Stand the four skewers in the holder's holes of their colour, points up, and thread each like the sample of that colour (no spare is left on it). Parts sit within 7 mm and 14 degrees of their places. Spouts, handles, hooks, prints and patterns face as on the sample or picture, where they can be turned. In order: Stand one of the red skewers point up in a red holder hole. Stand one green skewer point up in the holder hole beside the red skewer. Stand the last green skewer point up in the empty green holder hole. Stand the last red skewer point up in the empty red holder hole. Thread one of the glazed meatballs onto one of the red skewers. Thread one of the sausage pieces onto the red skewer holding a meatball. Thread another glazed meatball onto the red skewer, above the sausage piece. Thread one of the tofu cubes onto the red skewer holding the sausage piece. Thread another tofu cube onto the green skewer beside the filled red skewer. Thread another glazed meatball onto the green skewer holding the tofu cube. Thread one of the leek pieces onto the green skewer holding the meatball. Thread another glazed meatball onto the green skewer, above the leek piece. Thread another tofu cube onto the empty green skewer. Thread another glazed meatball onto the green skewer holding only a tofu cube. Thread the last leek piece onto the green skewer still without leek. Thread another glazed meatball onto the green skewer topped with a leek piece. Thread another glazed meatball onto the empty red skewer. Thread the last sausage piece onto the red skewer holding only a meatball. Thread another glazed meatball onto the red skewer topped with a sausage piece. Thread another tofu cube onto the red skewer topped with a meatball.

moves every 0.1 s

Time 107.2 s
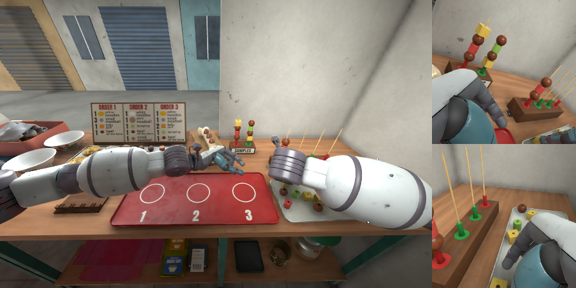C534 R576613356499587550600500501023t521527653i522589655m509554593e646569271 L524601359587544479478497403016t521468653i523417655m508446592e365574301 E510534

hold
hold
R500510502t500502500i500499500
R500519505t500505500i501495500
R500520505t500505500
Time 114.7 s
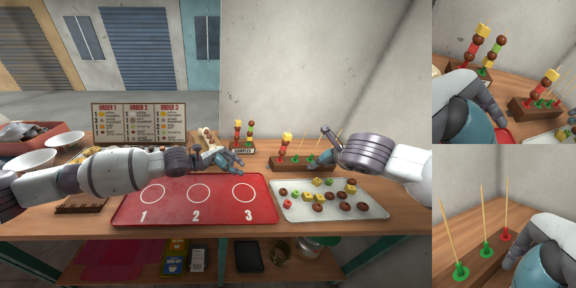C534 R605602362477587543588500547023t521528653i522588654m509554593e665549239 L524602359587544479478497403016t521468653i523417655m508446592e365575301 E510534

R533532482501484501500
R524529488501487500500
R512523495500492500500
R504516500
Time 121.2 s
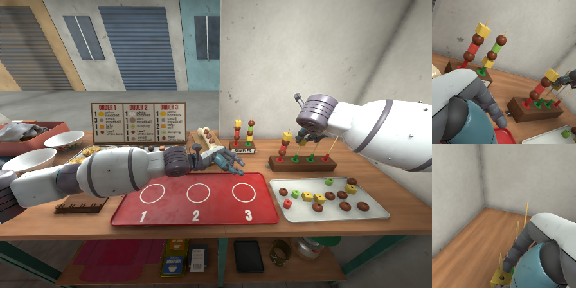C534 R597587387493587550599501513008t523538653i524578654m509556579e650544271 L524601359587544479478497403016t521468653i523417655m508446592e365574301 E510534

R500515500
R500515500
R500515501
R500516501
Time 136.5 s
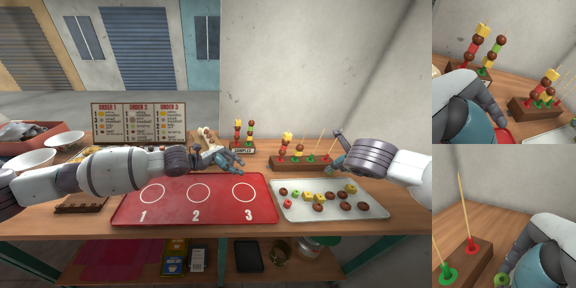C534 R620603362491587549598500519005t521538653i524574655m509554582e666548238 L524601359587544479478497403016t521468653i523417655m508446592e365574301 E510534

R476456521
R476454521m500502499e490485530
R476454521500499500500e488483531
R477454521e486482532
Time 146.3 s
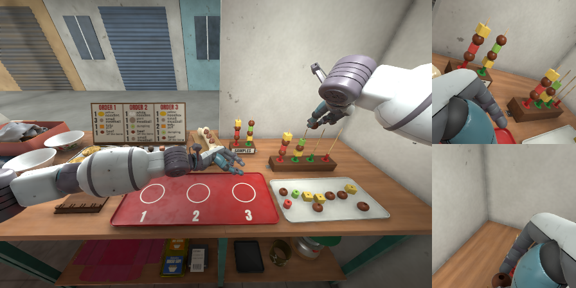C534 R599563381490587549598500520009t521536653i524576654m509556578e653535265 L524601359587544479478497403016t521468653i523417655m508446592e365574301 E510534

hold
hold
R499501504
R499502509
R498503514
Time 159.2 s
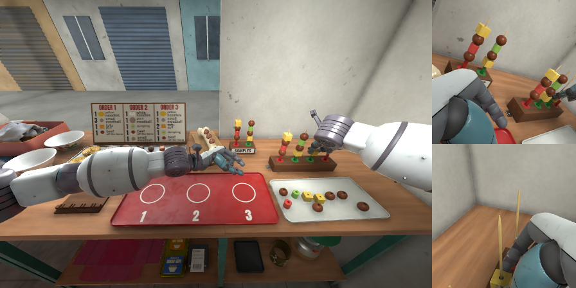C534 R616601387493586550599501512011t522536653i523580655m509556579e656550261 L524601359587544479478497403016t521468653i523417655m508446592e365574301 E510534

Rt500492500i499507500m500499504
R501500496t500489500i499510500m500500507
R501500491t500492500m500500507
R503499482m500500507
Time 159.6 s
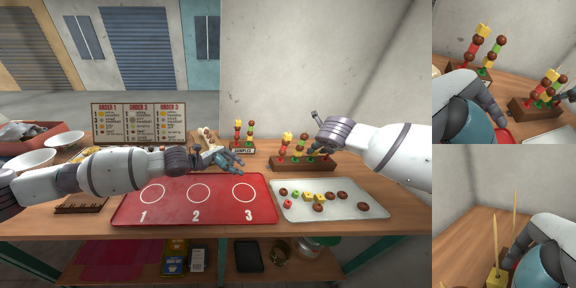C534 R616601385493586550599501513025t522526653i522590655m509555586e657550259 L524601359587544479478497403016t521468653i523417655m508446592e365574301 E510534

R506498474i500501500m500499506e512496477
R510500465500499500500m500499506e515495468
R513502459m500500503e517495461
R516506454499499500500m500500502
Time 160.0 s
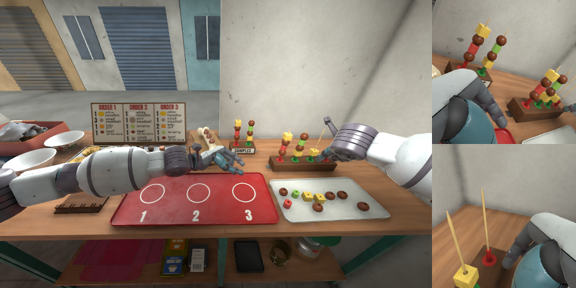C534 R621601371493586550599501513026t521526653i522591655m509554592e662548248 L524601359587544479478497403016t521468653i523417655m508446592e365573301 E510534

R518509451499498500500
R518509451
R519509450500498500500
R519509450
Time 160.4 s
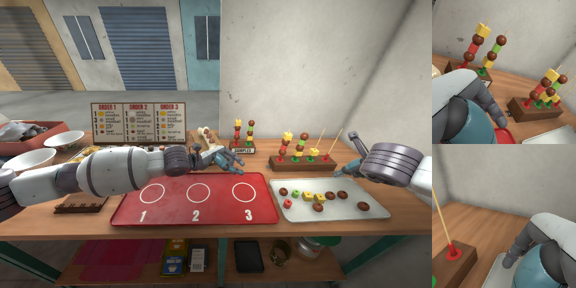C534 R628604351492586550599500516026t521526653i522591655m509554593e669548227 L524601359587544479478497403016t521468653i523417655m508446592e365573301 E510534

R519510450499498500500
R518510452
R517510454499498500500
R514512463
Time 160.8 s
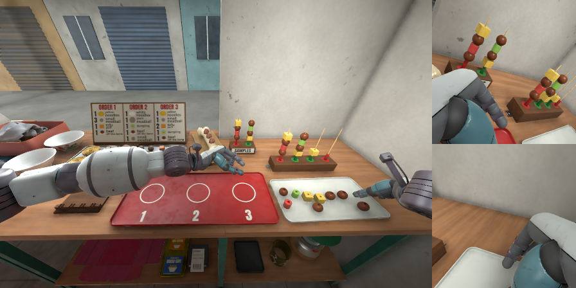C534 R635608332491587549598500518026t521526653i522591655m509554593e671546205 L524601359587544479478497403016t521468653i523417655m508446592e365573301 E510534

R510513475
R505513489
R502510498
R501506502500499499500
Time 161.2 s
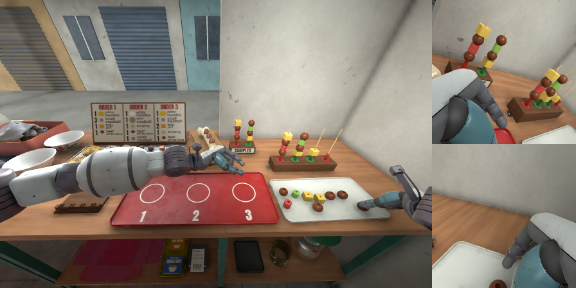C534 R637612327490587549598501518026t521526653i522591655m509554593e671546197 L524601359587544479478497403016t521468653i523417655m508446592e365573301 E510534

hold
R500500500500500500500
hold
hold
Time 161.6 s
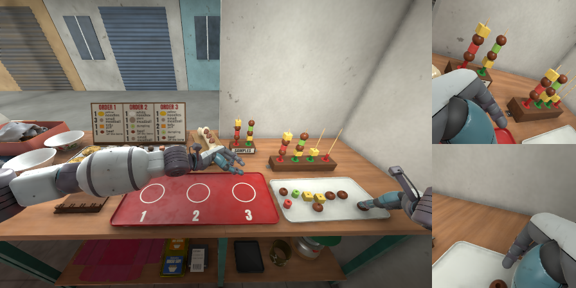C534 R637613328491587549598500519026t521526653i522591655m509554593e671546197 L524601359587544479478497403016t521468653i523417655m508446592e365573301 E510534

R499511502t500503500i500497500
R499519504t500504500i500495500
R499520504
R499511504t500503500i501495500
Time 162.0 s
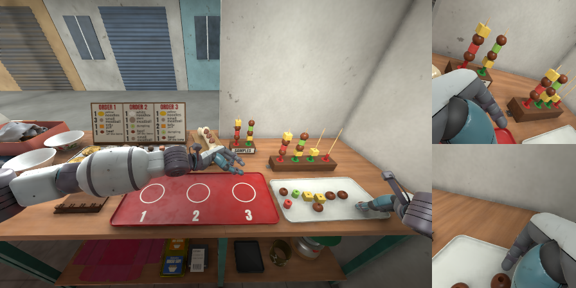C534 R637619329491587549598500519020t522529653i522586655m509554593e671547200 L524601359587544479478497403016t521468653i523417655m508446592e365573301 E510534

R499505501t500503500i501495500
Ri501495500
Rt500503500i500495500
R500500500t500499500i499500500
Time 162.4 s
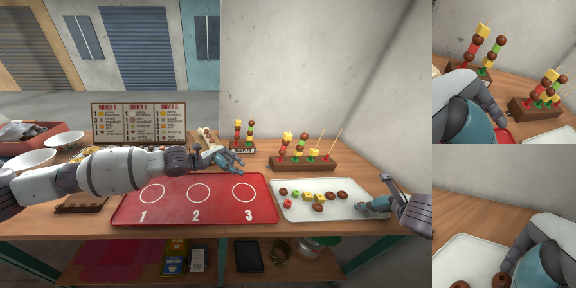C534 R637620329491587549598500519016t522531653i523581655m509554593e671547200 L524601359587544479478497403016t521468653i523417655m508446592e365573301 E510534

Rt500503499i500497499m500500499
Rt500507499i501493498m500500496
Rt500510498i501490497
R500499500i501491498m500500496
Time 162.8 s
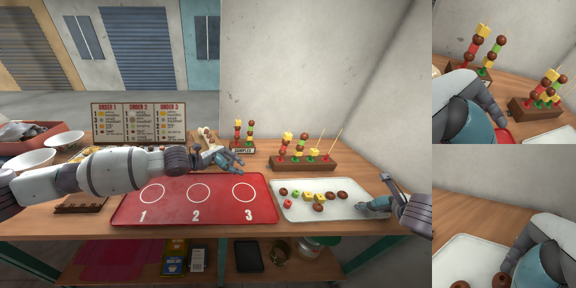C534 R637620329491587549598500519014t522533653i523580654m509554589e671547200 L524601359587544479478497403016t521468653i523417655m508446592e365573301 E510534

R500495500t500510498i501491498m500500496
R500488501m500500496
R498478505m500500496
R495469512m500500496e501495509
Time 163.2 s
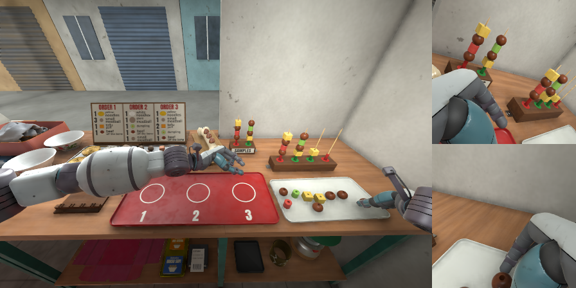C534 R636614330491587549598500519012t522534653i523578654m509555584e671547200 L524601359587544479478497403016t521468653i523417655m508446592e365573301 E510534

R491464522e501495520
R489462531t501509498i501492498m500500496e500497531
R487463537e499498539
R486462540e497497544
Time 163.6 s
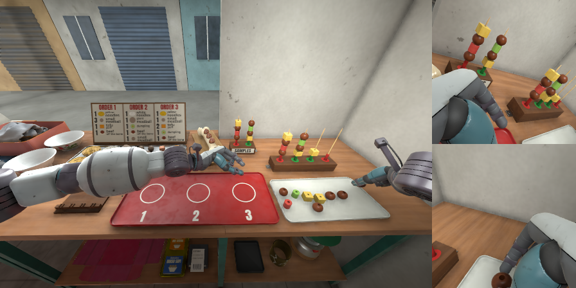C534 R632599343490587549598500519011t522535653i523578654m509555580e671546211 L524601359587544479478497403016t521468653i523417655m508446592e365574301 E510534

R485461541i501492498m500501498e495495546
R485462541500499499500e494493545
R486463540
R486463540
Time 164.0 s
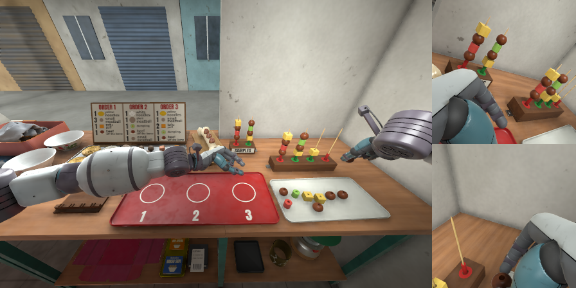C534 R626584359491587548598500520011t522535652i524577654m509556579e668543229 L524601359587544479478497403016t521468653i523417655m508446592e365573301 E510534

R486462540
R485462540
R486464539e485486542
R487466536e486485536
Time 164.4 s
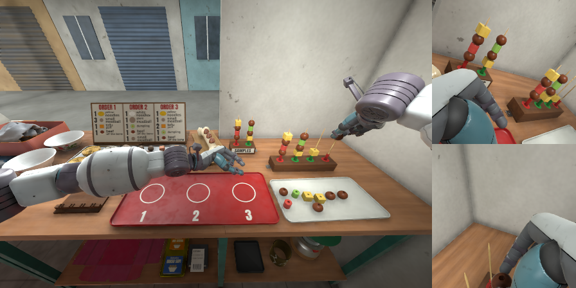C534 R620569375491587548598500520010t522535652i524577654m509556578e663539246 L524601359587544479478497403016t521468653i523417655m508446592e365574301 E510534

R490475527
R493484517
R497492508
R500496503
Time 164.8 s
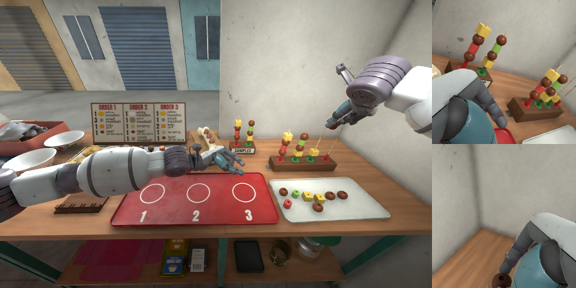C534 R618563381491587548598500519010t522535652i524577654m509556578e659536255 L524601359587544479478497403016t521468653i523417655m508446592e365574301 E510534

hold
hold
hold
R499501504500499501500
R499502509
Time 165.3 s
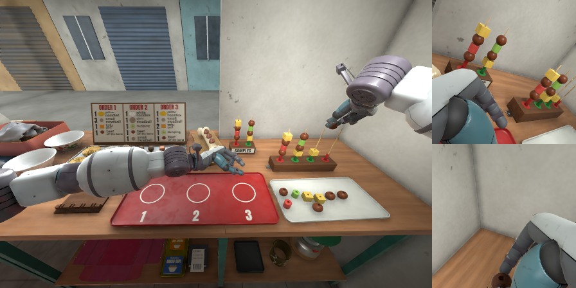C534 R618563381491587549598499520010t522535652i524577654m509556578e659536255 L524601359587544479478497403016t521468653i523417655m508446592e365574301 E510534

R499503515500500501500
R499504517500500501500
R498507513
R499510506
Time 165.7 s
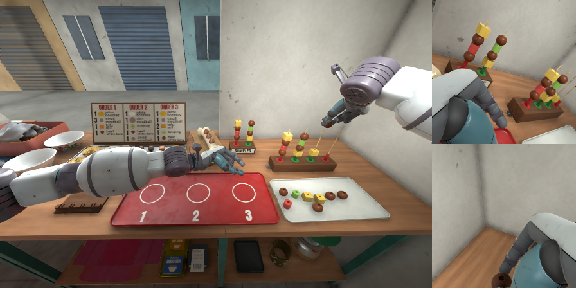C534 R617565387489587548598501520010t522535652i524577654m509556578e657537259 L524601359587544479478497403016t521468653i523417655m508446592e365574301 E510534

R500512501
R501512499e501501498
R500514500
R500517500
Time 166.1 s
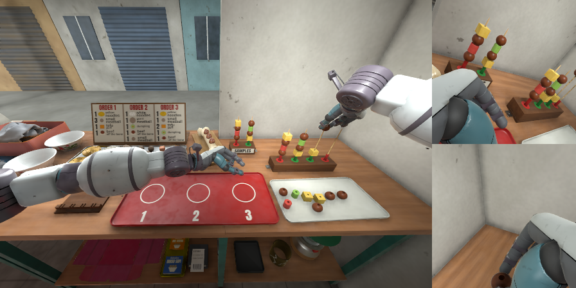C534 R617569388489587549598501520010t523535652i524577654m509556578e657538259 L524601359587544479478497403016t521468653i523417655m508446592e365574302 E510534

R500520501
R500521500
R500521500
R500521500
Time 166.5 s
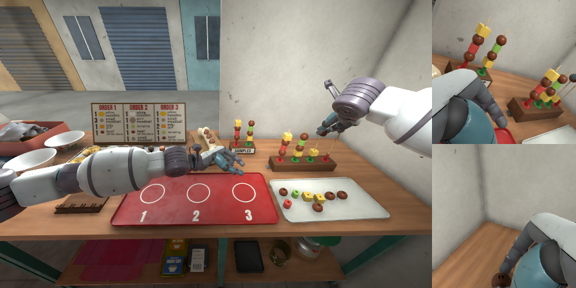C534 R617576388489587549598501520010t523536652i524577654m509556578e658541259 L524601359587544479478497403016t521468653i523417655m508446592e365574301 E510534

R500520501
R500521500
R500520500t499509498e500504500
R500521500e500503500
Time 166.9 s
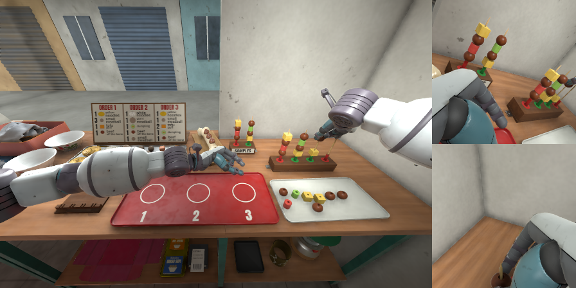C534 R617583388489587549598501520010t523536652i524577654m509556578e658544258 L524601359587544479478497403016t521468653i523417655m508446592e365574301 E510534

R500521500
R499520500
R500521500
R500520500
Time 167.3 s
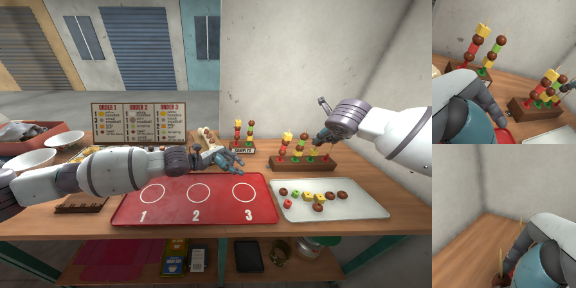C534 R617590387489587549598501520009t523536652i524577654m509556578e658546258 L524601359587544479478497403016t521468653i523417655m508446592e365574301 E510534

R500518500
R500514501
hold
hold
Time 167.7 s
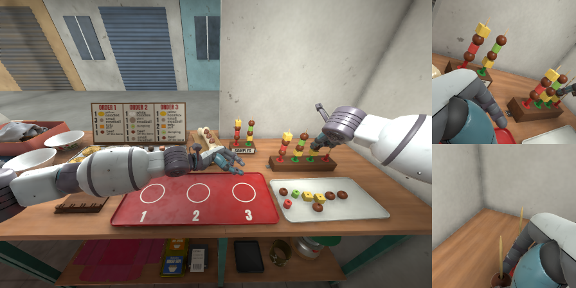C534 R617594387489587549598501520009t523536652i524577654m509556578e658548258 L524601359587544479478497403016t521468653i523417655m508446592e365574301 E510534

hold
R499502500499500500500t499506499i501494499
R500501500t499502500i500498500
Rt500499500i500500499
Ri500501500
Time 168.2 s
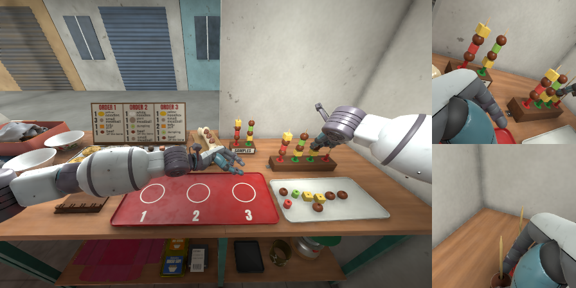C534 R617594387489587548598501520011t523535653i523578654m509556578e658548258 L524601359587544479478497403016t521468653i523417655m508446592e365574301 E510534

Rt500499500
Ri500501500
Rt500497500i499502500
R500500499t500494500i499507500m500499504
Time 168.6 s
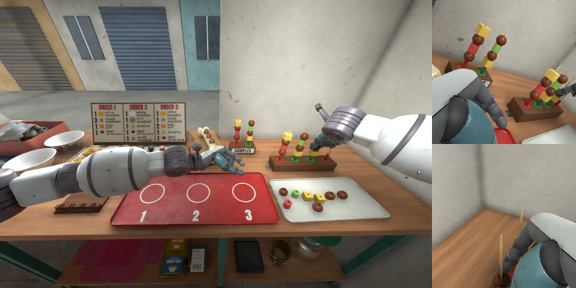C534 R617595387489587548598501520014t523533653i523580654m509556578e658548258 L524601359587544479478497403016t521468653i523417655m508446592e365574301 E510534

R500500496t499493500i499509500m500500507
R501500490t499496500i499506500m500501508
R501499481500499500500t499499500m500500508e508496484
R498500472500497500500m499499506e512496475
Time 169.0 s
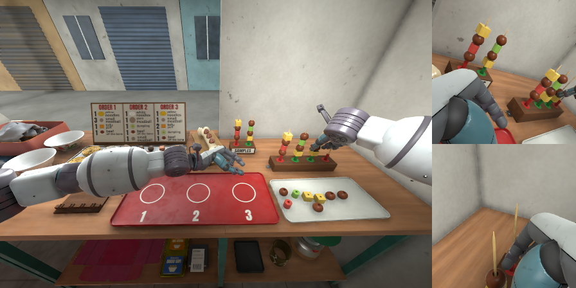C534 R617595383489587548598501521023t522528653i522588654m509556587e659547255 L524601359587544479478497403016t521468653i523417655m508446592e365573301 E510534

R488504465500493500500m499500503e512500472
R477509461500490500500m500500502e513502469
R469514460500487500500m500500502e512503469
R465516459500485500500e510503471
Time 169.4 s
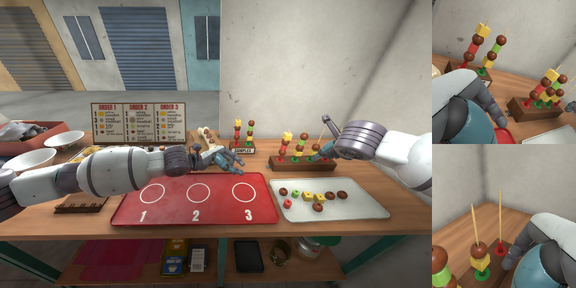C534 R609597369483587547595501532023t522528653i522588654m509555591e664548244 L524601359587544479478497403016t521468653i523417655m508446592e365574301 E510534

R463517459500484500500m500500502e508504473
R463518458499484500500e509504472
R464516459500484500500m500500501e506504475
R464518461500484500500e506503477
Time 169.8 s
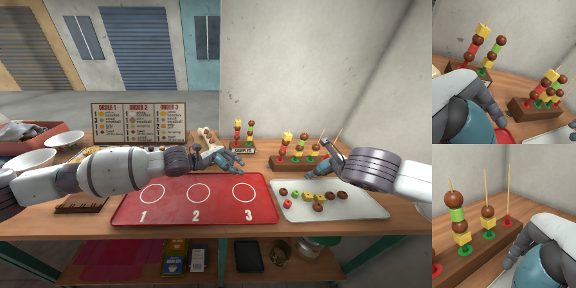C534 R594604352474587542585500552023t522528653i522588654m509554593e667549234 L524601359587544479478497403016t521468653i523417655m508446592e365574301 E510534

R467519468500486501500
R473519477499489501500
R482516488499493500500
R490512497
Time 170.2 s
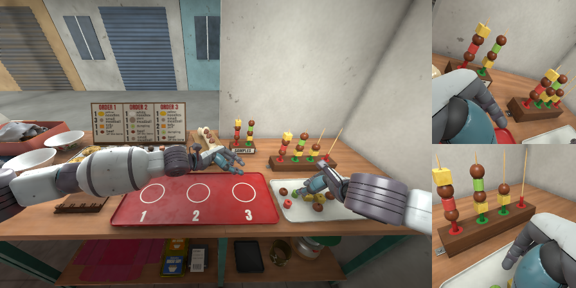C534 R583611341468587538576500565023t522528653i522588654m509554593e668551230 L524601359587544479478497403016t521468653i523417655m508446592e365573301 E510534

R496507501
R499503501500500501500
hold
hold
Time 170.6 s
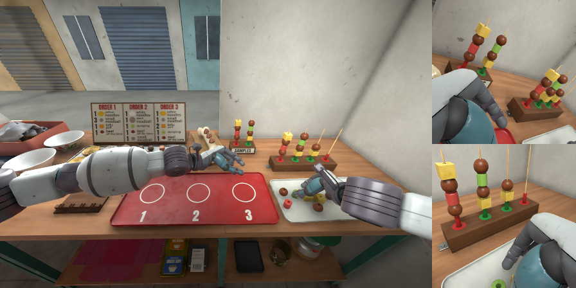C534 R582613341467587538576500565023t522528653i522588654m509554593e668552230 L524601359587544479478497403016t521468653i523417655m508446592e365573301 E510534

hold
R499510502t500502500i500498500
R497519504t500504500i501497500
R497520503
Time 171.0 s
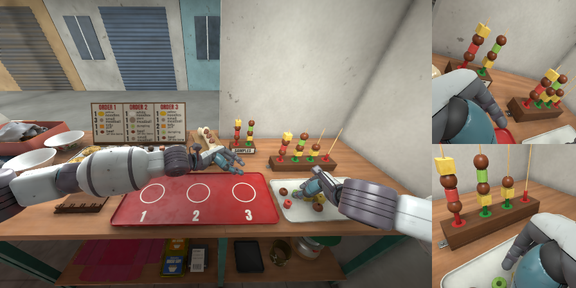C534 R582616342467587538576500565020t522529653i522587654m509554593e667554231 L524601359587544479478497403016t521468653i523417655m508446592e365573301 E510534

R498512502t499503500i500497500
R499505501t500503500i500497500
Ri500497500
Rt500503500i500497500
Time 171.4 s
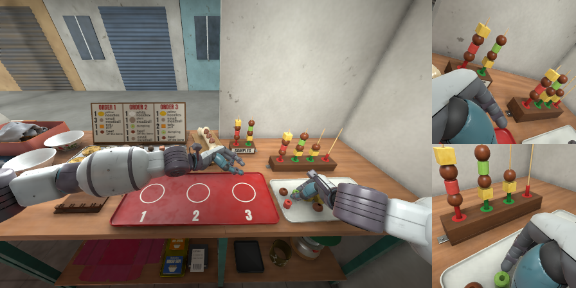C534 R581619343467587538576500565015t521533653i523583654m509554593e667555233 L524601359587544479478497403016t521468653i523417655m508446592e365573301 E510534

Rt500503500i500497500
Ri500497500
Rt500503500i500497500
Rt500503500i501497500
R500499500i501497500
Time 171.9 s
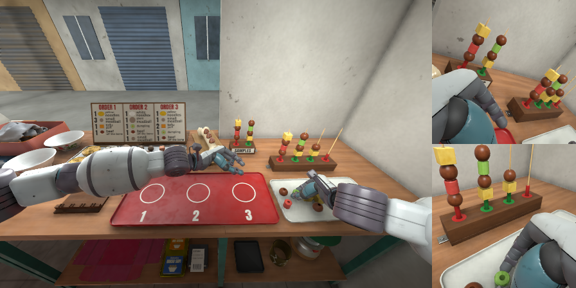C534 R581619343467587538576500565009t522537653i523579655m509554593e667555232 L524601359587544479478497403016t521468653i523417655m508446592e365573301 E510534

R500495500t500498500i500499500
R500488501t500506499i500494499m500500499
R503478504500501500500t501514496i501487496m500499496e501490500
R507469508500503500500t502520494i503481494e501486502
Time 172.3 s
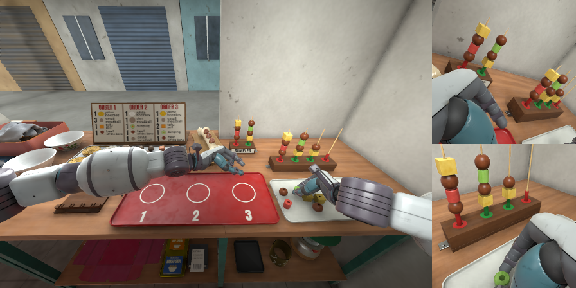C534 R582613344468587538577500564006t522539653i524577654m509554591e667554232 L524601359587544479478497403016t521468653i523417655m508446592e365574301 E510534

R514464515500506500500m500500496e500485505
R520463521500508500500t502519495i503481494m500500496
R525462527500510500500m500500496
R528462528500511500500i503482494m500500496
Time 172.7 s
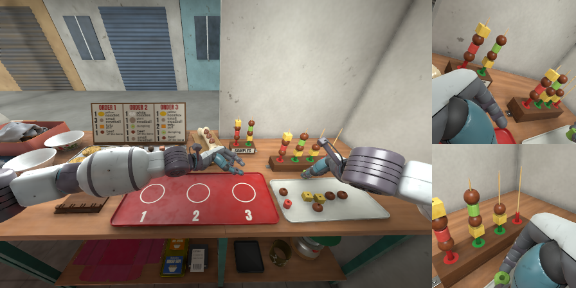C534 R590599353472587542583500555004t522540653i524576654m509554586e667549235 L524601359587544479478497403016t521468653i523417655m508446592e365574301 E510534

R529462529500512499500t502518494m500500496
R528462529500512499500e496486517
R527462529500512499500m500500496e495485519
R528461530500512500500e493486521
